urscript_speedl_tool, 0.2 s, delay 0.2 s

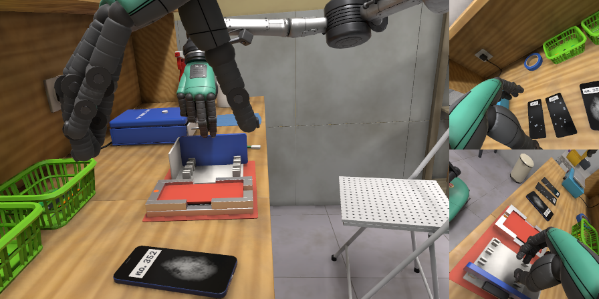R -47 206 713, -1 100 9, -3 9 -100, 15, tips 15 32 124, 24 62 125, 6 62 125, -10 40 66, -22 39 59. L -45 70 257, 0 100 0, 98 0 18, 96, tips 15 12 123, 21 -106 124, 4 -106 125, -13 -107 122, -28 -104 102. Base. Camera 312, -2 34 94, 100 7 0

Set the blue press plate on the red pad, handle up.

speedl(in_tool([0.006, -0.033, 0.002, -0.06, 0.01, 0.00]), a=5) # right
rq_move(216) # right
set_thumb([0.000, 0.000, 0.000]) # right
set_index([0.000, 0.000, 0.000]) # right
set_middle([0.000, 0.000, 0.000]) # right
set_ring([0.000, 0.000, 0.000]) # right
set_little([0.000, 0.000, 0.000]) # right
speedl(in_tool([0.000, 0.000, 0.000, 0.00, 0.00, 0.00]), a=5) # left
rq_move(0) # left
set_thumb([0.000, 0.000, 0.000]) # left
set_index([0.000, 0.000, 0.000]) # left
set_middle([0.000, 0.000, 0.000]) # left
set_ring([0.000, 0.000, 0.000]) # left
set_little([0.000, 0.000, 0.000]) # left
set_base([0.000, 0.000, 0.00])
